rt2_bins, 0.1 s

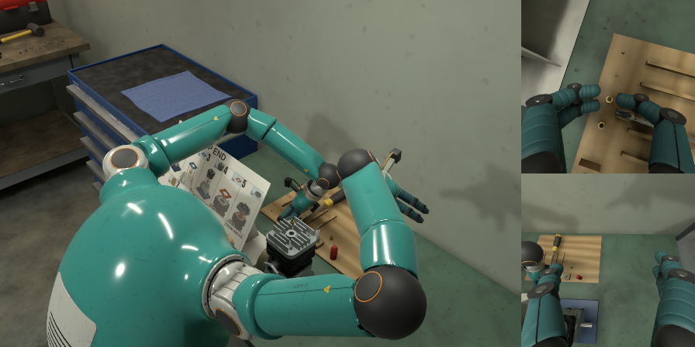R 462 -253 340, 69 6 -72, 8 -100 0, 126, tips 0 -75 146, 12 74 147, -12 74 147. L 485 92 31, -17 46 -87, 97 25 -5, 19, tips 0 18 130, 12 -17 130, -12 -18 131. Base. Camera -289 -682 1017, 52 61 -60, 76 -65 0

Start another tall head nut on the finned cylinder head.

0 128 128 128 128 128 128 0 128 128 128 128 128 128 128 128 128 128 128 126 128 128 128 217 128 128 128 128 128 128 128 128 128 128 128 128
